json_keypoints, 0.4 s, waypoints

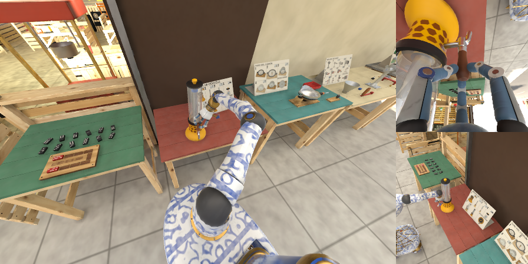R 542 -305 205, 24 39 -89, -48 84 24, 21, tips 0 -16 144, 17 9 146, -17 10 146. Base. Camera 3 104 873, 54 -40 -74, -60 -80 0
{"arm": {"points": [512.9, -352.3, 311.5, 551.5, -322.5, 199.9, 531.7, -287.7, 210.0], "thumb": [0.0, -16.5, 144.3], "index": [17.2, 9.3, 145.5], "middle": [-17.4, 9.6, 145.5]}, "base": [0.0, 0.0, 0.000]}

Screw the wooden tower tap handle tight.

{"arm": {"points": [490.6, -327.5, 312.3, 539.7, -318.6, 202.4, 542.4, -293.1, 208.8], "thumb": [0.0, -1.2, 136.1], "index": [-7.1, -4.1, 129.9], "middle": [7.3, -4.4, 130.1]}, "base": [-0.1, 0.0, 0.000]}
